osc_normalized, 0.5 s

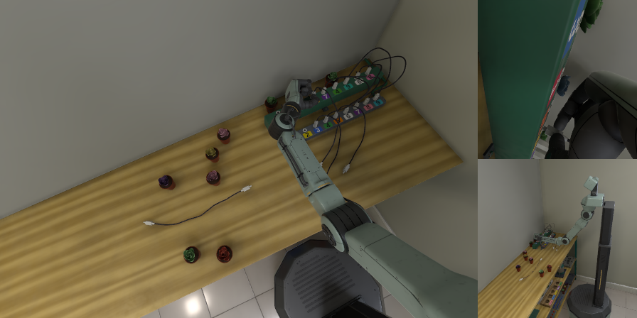R 755 -253 83, -7 -94 -34, 100 -6 -1, 0, tips 22 42 129, 25 66 132, 8 54 76, -14 52 67. Base. Camera 347 191 840, 38 -8 -92, -45 -88 -11

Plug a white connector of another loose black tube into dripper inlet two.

[-0.023, 0.000, -0.100, 0.000, 0.000, 0.000, 0.99, -0.001, 0.007, -0.007, -0.001, -0.002, 0.009, 0.000, 0.000, 0.000, 0.000, 0.000, 0.000, 0.000, 0.000, 0.000]
